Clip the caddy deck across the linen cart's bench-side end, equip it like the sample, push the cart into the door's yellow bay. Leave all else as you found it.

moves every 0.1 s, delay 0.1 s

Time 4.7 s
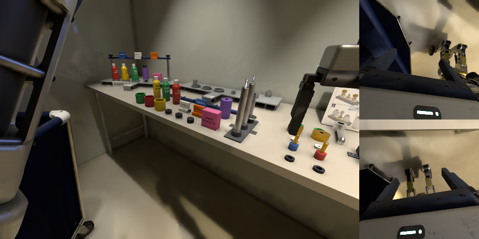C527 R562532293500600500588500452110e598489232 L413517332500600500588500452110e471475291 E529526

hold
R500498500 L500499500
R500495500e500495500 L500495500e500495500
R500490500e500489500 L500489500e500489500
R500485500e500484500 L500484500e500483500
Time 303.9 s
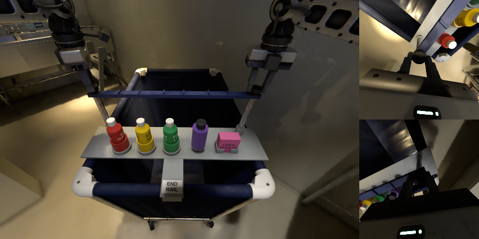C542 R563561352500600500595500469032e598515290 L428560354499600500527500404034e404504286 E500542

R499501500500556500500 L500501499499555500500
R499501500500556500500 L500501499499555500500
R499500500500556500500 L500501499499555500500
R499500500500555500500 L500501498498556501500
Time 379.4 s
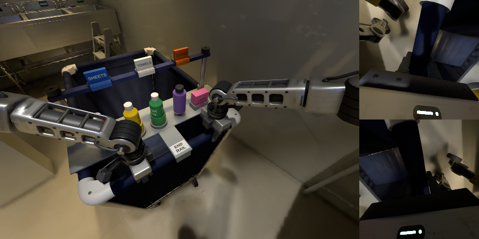C548 R532620339499600499555500416038e584538296 L469620298498600500445499583038e403539295 E503547

hold
hold
hold
hold
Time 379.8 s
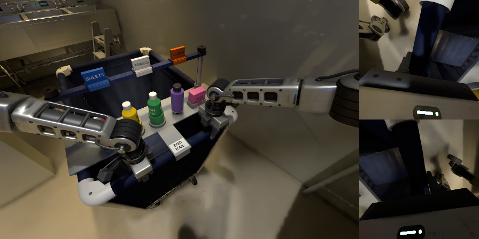C547 R531620340499600499556500417038e583539297 L469620298498600500443499582038e403539295 E503547

B504500501
B509500503
B513500506
B517500508
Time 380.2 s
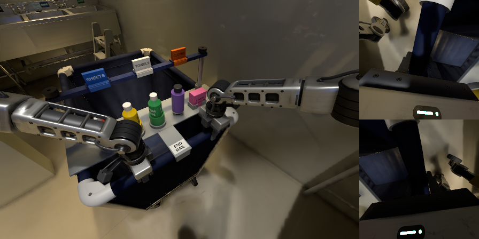C547 R532620340499600499556500417038e583539298 L469621298498600500443499582038e403540296 E503547

B522500509
B527501510
B531501512
L499499508500503497500 B534500513
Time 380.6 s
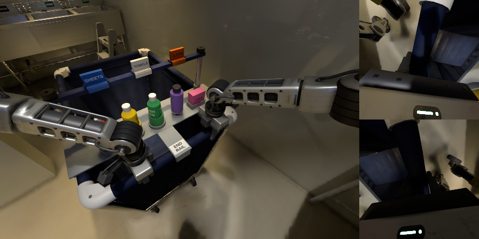C547 R531620340499600499558500419038e582539298 L470621297498600500442499581038e403540295 E503547

B538500515
B542500516
B546501518
B549501519
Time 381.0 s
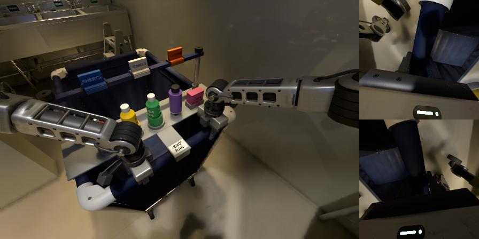C547 R530620340499600499559500419038e582539298 L470621296498600500441499581038e403540295 E503547

B552501521
L500499508 B555501522
R506500500 B558501523
B561501524
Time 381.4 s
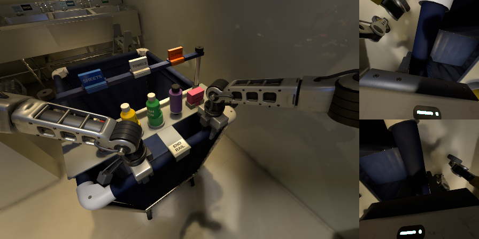C547 R530620340499600499558500419038e582539298 L469621297498600500442499581038e403540295 E503547

B564502526
B566502527
B568502528
B569502528
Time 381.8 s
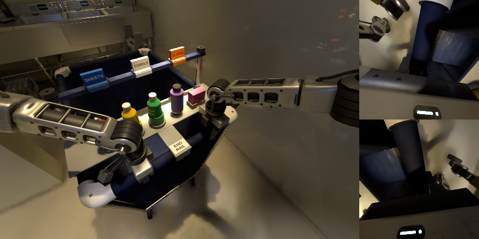C547 R531620340499600499557500418038e583539297 L470621298498600500443499582038e403540295 E503547

B571502529
B572502529
B573502530
B573502530
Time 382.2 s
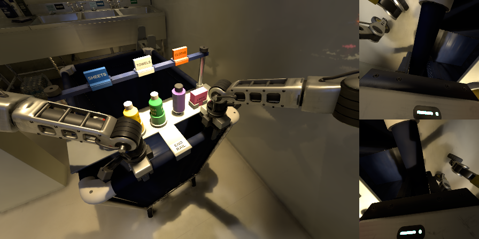C547 R532620340499600499554500416038e584538297 L469621299499600501445499584038e403539295 E503547

R494500503 B574502530
B574503530
B574503531
B573502531
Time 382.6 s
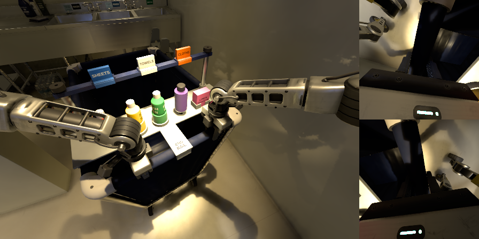C547 R533620339499600500552500414038e584538296 L469621301500600503448498585038e402539294 E503547

B572502530
B572502529
B571502528
B569502528
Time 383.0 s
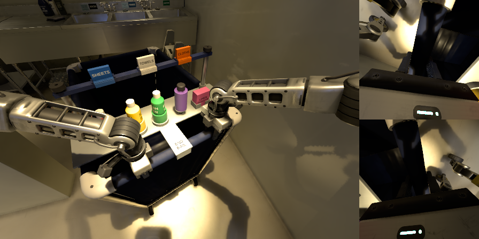C547 R533620340500600500552500415038e584538296 L469620301500600503447497585038e402539294 E503547

B567502527
B565501526
B563501525
B560501524
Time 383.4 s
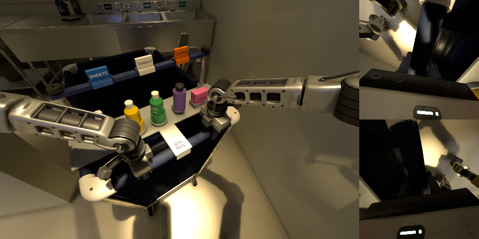C548 R532620340500600500554500416038e584538297 L469620300500600503446497584038e402539294 E503547

B557501522
B555501521
B552501520
B548501519
